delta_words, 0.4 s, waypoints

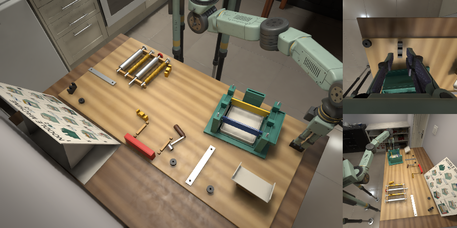R 434 706 359, 0 100 1, -60 0 -80, 32. Base. Camera 795, -3 83 55, 100 3 0

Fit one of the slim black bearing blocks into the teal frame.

R right 1 down 46 near 2 tipaway 0 B500500500
